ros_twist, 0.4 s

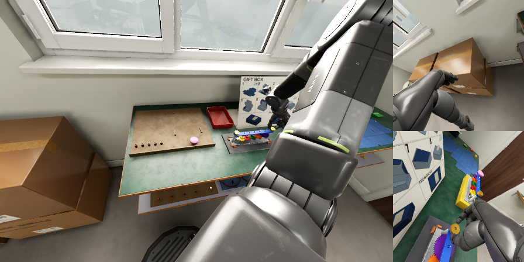R 137 -733 105, 0 0 -100, -64 -77 0, 16, tips 15 26 124, 15 69 126, 6 45 63, -10 43 56, -22 42 51. L 451 242 248, 0 0 -100, -100 0 0, 96, tips 15 12 123, 21 -106 124, 4 -106 125, -13 -107 122, -28 -104 102. Base. Head -46 41. Camera 121 -61 559, 42 -54 -73, -71 -70 10

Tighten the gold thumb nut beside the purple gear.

right_twist: {linear: {x: 0.002, y: 0.000, z: 0.000}, angular: {x: 0.00, y: 0.01, z: 1.48}}
right_gripper: {position: 0.016}
right_thumb: {thumb_x: 0.000, thumb_y: -0.002, thumb_z: 0.000}
right_index: {index_x: 0.000, index_y: 0.000, index_z: 0.000}
right_middle: {middle_x: 0.000, middle_y: -0.002, middle_z: 0.020}
right_ring: {ring_x: 0.000, ring_y: -0.005, ring_z: 0.018}
right_little: {little_x: -0.001, little_y: -0.003, little_z: 0.013}
left_twist: {linear: {x: 0.002, y: 0.000, z: -0.001}, angular: {x: 0.00, y: 0.00, z: 0.00}}
left_gripper: {position: 0.096}
left_thumb: {thumb_x: 0.000, thumb_y: 0.000, thumb_z: 0.000}
left_index: {index_x: 0.000, index_y: 0.000, index_z: 0.000}
left_middle: {middle_x: 0.000, middle_y: 0.000, middle_z: 0.000}
left_ring: {ring_x: 0.000, ring_y: 0.000, ring_z: 0.000}
left_little: {little_x: 0.000, little_y: 0.000, little_z: 0.000}
cmd_vel: {linear: {x: 0.000, y: 0.000}, angular: {z: 0.000}}
head: {pan: 0.00, tilt: 0.00}
